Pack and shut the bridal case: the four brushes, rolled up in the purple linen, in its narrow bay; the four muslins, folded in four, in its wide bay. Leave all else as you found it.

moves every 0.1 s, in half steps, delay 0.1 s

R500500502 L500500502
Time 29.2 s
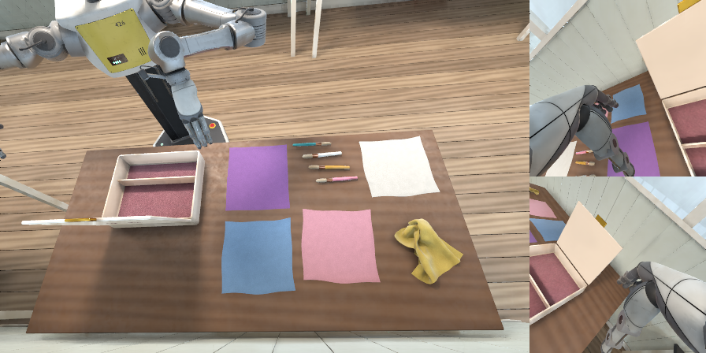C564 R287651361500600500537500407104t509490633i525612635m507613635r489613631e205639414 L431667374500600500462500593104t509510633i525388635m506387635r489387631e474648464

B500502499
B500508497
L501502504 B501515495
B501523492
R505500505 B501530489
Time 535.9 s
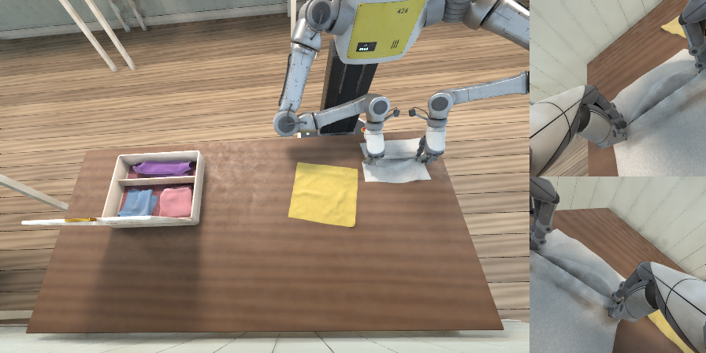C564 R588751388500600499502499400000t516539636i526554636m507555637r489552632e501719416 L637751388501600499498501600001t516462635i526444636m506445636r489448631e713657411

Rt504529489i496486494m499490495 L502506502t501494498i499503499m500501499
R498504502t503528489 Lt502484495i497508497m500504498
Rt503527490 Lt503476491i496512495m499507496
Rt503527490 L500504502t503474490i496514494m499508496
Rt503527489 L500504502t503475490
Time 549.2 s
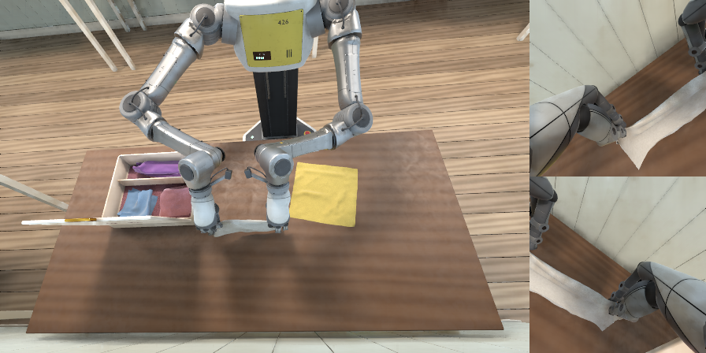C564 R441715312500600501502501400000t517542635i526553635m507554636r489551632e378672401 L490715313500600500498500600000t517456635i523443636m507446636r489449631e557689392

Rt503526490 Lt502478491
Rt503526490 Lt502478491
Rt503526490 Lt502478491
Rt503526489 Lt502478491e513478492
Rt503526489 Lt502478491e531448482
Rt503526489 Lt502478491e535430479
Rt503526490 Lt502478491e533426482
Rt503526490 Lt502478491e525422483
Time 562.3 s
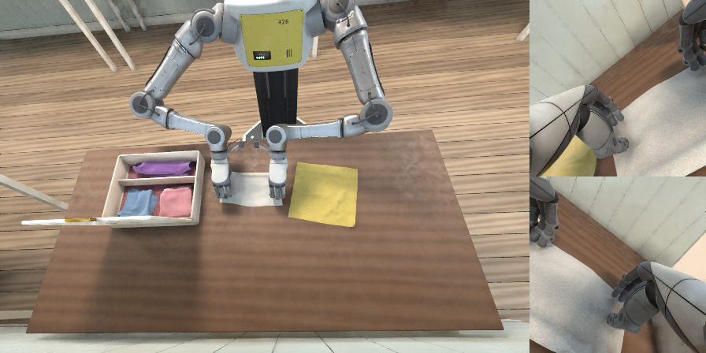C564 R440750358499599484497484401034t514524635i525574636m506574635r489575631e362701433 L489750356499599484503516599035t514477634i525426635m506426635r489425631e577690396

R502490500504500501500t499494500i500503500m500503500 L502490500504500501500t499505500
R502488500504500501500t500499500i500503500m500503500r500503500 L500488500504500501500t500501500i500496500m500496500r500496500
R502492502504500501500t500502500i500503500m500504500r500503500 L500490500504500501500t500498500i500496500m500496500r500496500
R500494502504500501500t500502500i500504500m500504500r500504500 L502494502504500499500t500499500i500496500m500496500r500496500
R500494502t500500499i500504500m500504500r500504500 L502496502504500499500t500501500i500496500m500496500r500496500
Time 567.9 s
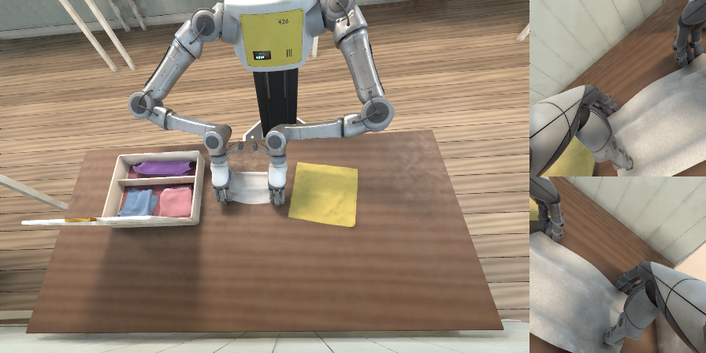C564 R440751360500600500497500400081t511503634i525598636m507600635r488599632e363698429 L488751358500600500503500600080t511495636i524401637m506397636r488397631e577687395

R499506504t500514500i500494500m500496500r500497500 L501508506498500500500t500483499i500506500m500504500r500502500
R499506504t500511500i500495500m500495500r500496500 L501508506t500486499i500505500m500504500r500504500
R501506504t500508500r500495500 L501508506t500486498i500507499m500507500r500507500
R501506504t499502500i500500499m500499500r500499500 L501508506t500489498i500507498m500508499r500509500
R499506504t499497499i500503499m500501500r500502500 L501506506t499494498r500508500
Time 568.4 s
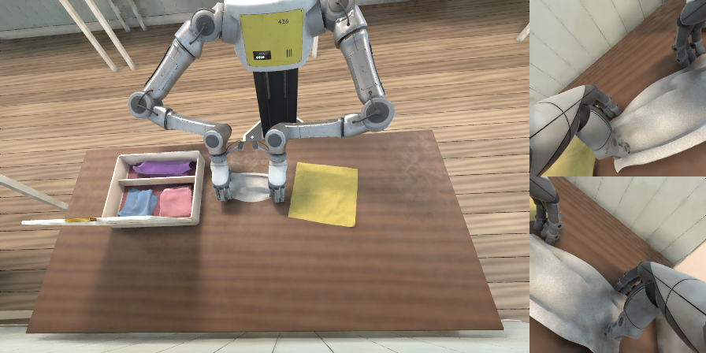C564 R440751361500600500497500400066t512512634i524592636m507595635r488593632e363698429 L489751359501600500503500600053t514478634i524413636m506406635r488404631e577688395

R499506504t499493499i500505499m500502500r500504500 L501506506t498502500i500499500m500502500r500504500
R501506506t499495499i500502500m500500501r500501500 L501504506t498507500i500498500m500503500r500503500
R501506508t499495500i500501500m500500501r500501500 L501504508t498513501i501495500m500500501r500499500
Rt500498500i500498500m500498500r500498500 L501504508t498510500i501499499m500503500r500502500
R499506506 L501504508t498510500i500498500m501500500r501500500
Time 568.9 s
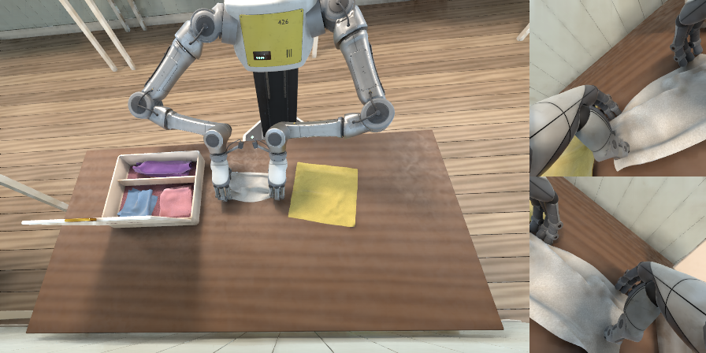C564 R440751361500600499497499400074t511507634i524595635m507597636r488596632e363699430 L489751360501600499503501600058t513484634i525410636m506409635r488409631e577688395

R501508506m500497499 L501506508t499507500
R501506506t500500501m500498500 Li500499500m500499500
hold
Rm500500501 Lr499500500
Rm500501500
R499508504
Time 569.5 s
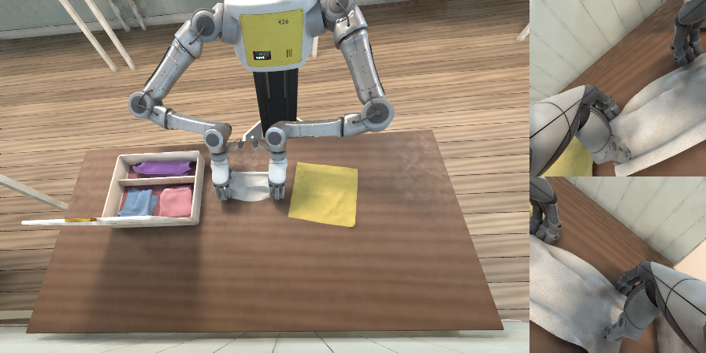C564 R440751362500600500497500400070t512508634i524594635m507594636r488595632e363699430 L489751361501600499503501600065t512490634i525410635m506410635r488409631e577688395

Lt500501500
R499506504494498501500 L499504504496500501500
R499504504492498501500t500499499 L501504504494500503500
R499504506492500499500i500498500r500499500 L501504506492500503500t500499500i500501500r500501500
R499504506492500499500t500505500i500494501m500497500r500495500 L499506506492500501500t500493500i500504500m500502500r500505500
R499506506494500501500t500513500i500489500m500494500r500492500 L499506506t501485499i499508500m500504500r500506500
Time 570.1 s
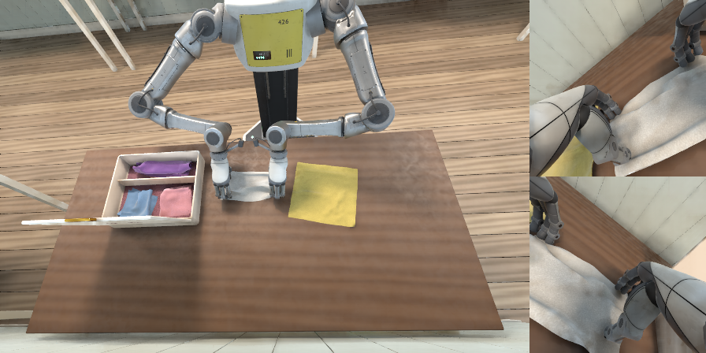C564 R440751362500600496497496400070t512508634i524594635m507594635r488594632e362699431 L489751361499600496503504600065t512490634i525410635m506410635r488410631e578689396

R501506506496500501500t501504500i500498500m500497500r500498500 L501508506496500499500t501477497i499512499m500507499r500505500
R501508506i501500500r500498500 L501506506t501478497i499512499m500508499r500505500
R499508506498500500500t500506500i500498500m500497500r500496500 L501506506t499504501i501500500m500501500r500502500
R501508508t500500501i500499500m500499500r500498500 L501504506t498508502i501498501m500499501
R501506508496500499500t500505500i500497500m500498500r500496500 L501504508498500500500t499502501i500502500m500501500r500504500
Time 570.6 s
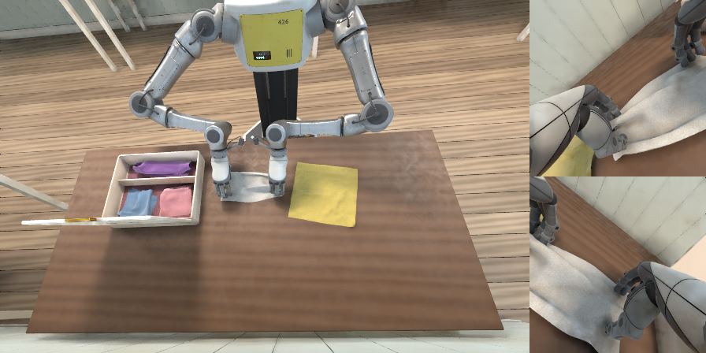C564 R440751363500600493497493400057t513515634i525586635m507589635r488587632e362700433 L489751362500600493503507600036t515471632i524421635m506417635r488417631e578691396

R501506506t500501500m500499500r500499500 L501508508t500491499i499508499m500504500r500506500
R501506508t500503500i500497500m500495500r500497500 L501508508t501485497i499510498m500506499r500506500
R501506508m500495500 L501506508498500502500t501484496i500509498m500506499r500504500
R501506506t500501500i500499500m500499500r500498500 Lt500490497i500507499m500505499r500504500
R501508504502500500500t500509499i500494499m500499499r500495500 L501504504504500501500t499499500i500502500m500503500r500504500
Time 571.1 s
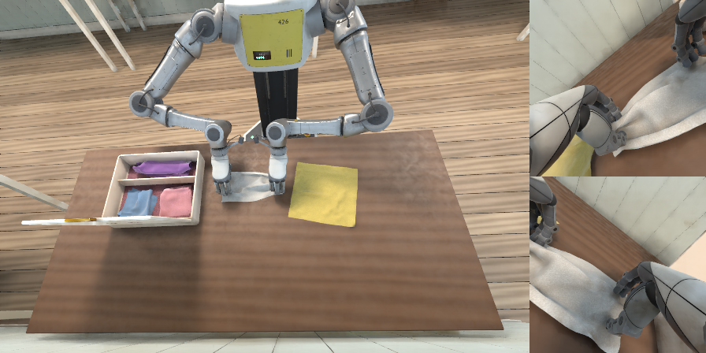C564 R440750365500600492498492400048t513519634i525583635m507584635r488584632e361701434 L489752364499600492503508600016t517459630i524431633m506422634r488424631e578692397

R502508502506500501500t501516498i499490499m500497499 L500504502508500499500t498505502i500499501r500504500
R500506500510500499500t501515498m500496499 L500504500510500499500t498507503r500504500
R500504500510500499500t500508499m500496500r500496499 L500506500510500499500t498507503i501498501m500500501
R500502500t499501500i500498500m500496500r500495500 Lt498507502i501498501
Rt499497501r500495500 Lr500501500
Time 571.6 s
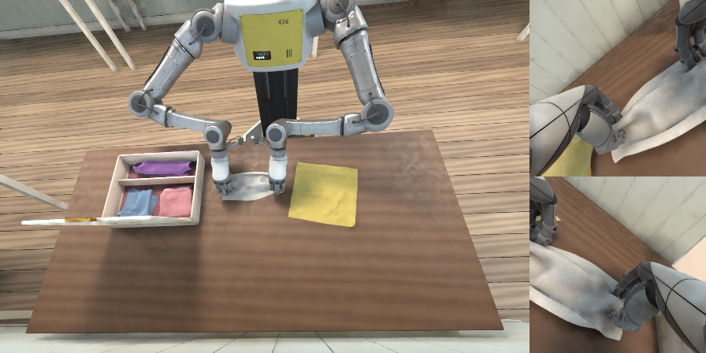C564 R440751365500600499498499400028t516534632i524573634m507581634r488577631e362699432 L489752364500600499503501600018t517462632i524431634m506425634r489430631e578690396

Rt499496501i501500500r500496500 Lr500501500
Rm500499501r500497500 Lt499505502
Rt499497501 Li500498501
Rt499497501i500501501
Rr500499500 Lr500501500
Rm500499500
Rr500499500 Li500499500m500500501
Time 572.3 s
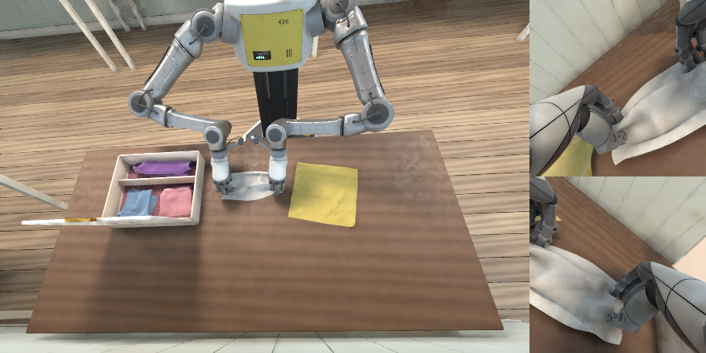C564 R440751365500600499498499400031t515529634i525574635m507578635r489571632e362699432 L489751364500600499503501600020t516464633i525430635m506425635r489431631e578690396

R501504504498502500500 L501508504t499506501r500499500
R501506506496502499500t500498500i500501500m500498500r500502500 L501508506496502499500i500498500m500501500r500498500
R501506508t499494500i500505500m500501500r500508500 L501508508t498510501i500495500m500499500r500493500
R501506508498500502500t499495500i500504500m500501500r500507500 L503508510
R501506506t499492501i500504500m500502500r500506500 L503506510t498512502i500496501m500498501r500494500
R501504506500500500500r500502500 L501506508t498512502
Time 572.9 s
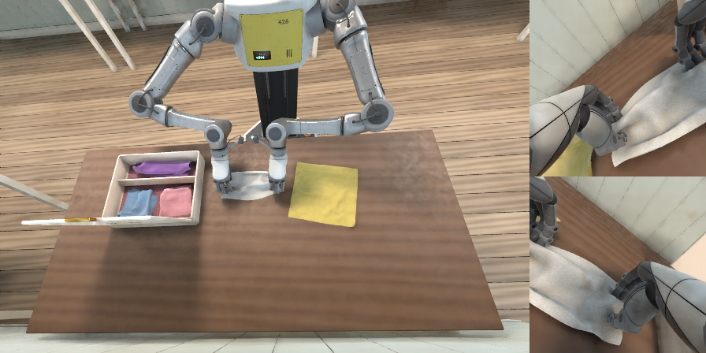C564 R440751366500600497497497400034t515528633i525577635m507579635r489578632e362700433 L489751365500600497504503600027t516467633i525425635m506424635r489425631e578691397

R501506506t498489501i500503500m500503500r500503500 L501506508t498514501i500497500m500497500r500496500
R501506506 L501508508t498513501m500498500r500498500
R501504506t498488501i500503500r500503500 L503506508t498513501i500498500r500498500
R499504506t499491501i500501500r500501500 L503506508i500499500
R499506506t498490500i500503500m500503500r500503500 L501506508t498512500i500496500m500496500r500496500
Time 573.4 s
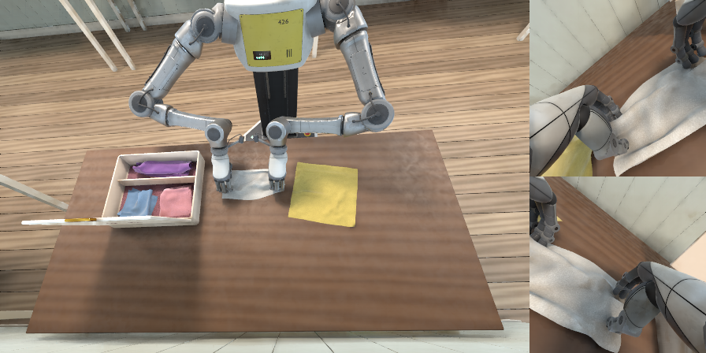C564 R440751367500600497497497400047t513519634i525581635m507582635r488582632e361700434 L489751367500600497504503600042t514479634i525422635m506422635r488421631e578691397

R501506506500500500500t499493500i500502500m500502500r500502500 L501506508t499509500i500497500m500497500r500497500
R501504508t499491499i500504500m500504500r500504500 L501506508500500500500t499509500i500496500m500496500r500496500
Rt499494500i500502500m500502500r500502500 L501506508
R501504506t499492499i500505500m500504500r500505500 L501504508t499508500i500495500m500495500r500495500
R501504506t499496500i500502500r500502500 L501504508t499505500i500497500m500497500r500497500
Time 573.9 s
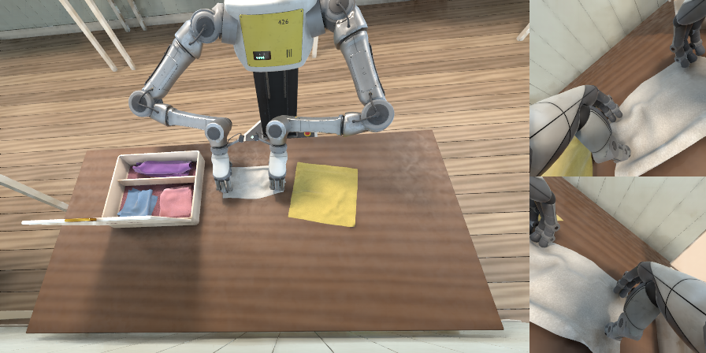C564 R440751368500600497497497400058t512511634i525585635m507585635r488585632e361701434 L489751368500600498504502600054t512487634i525417635m506417636r488417631e578692397

R501504506t499494500i500505500m500507500r500505500 L501506508t499506499i500495500m500495500r500495500
R501504506 L501506508500500500500
R499504508500500500500t499493500i500506500m500509500r500506500 L501504508t499507499i500494500m500494500r500494500
R499504508t499495499i500503500m500503500r500503500 L501504508t499504500i500497500r500497500
R499504506t499494499i500505500m500503500r500505500 L501504508t499505500i500495500m500493500r500495500
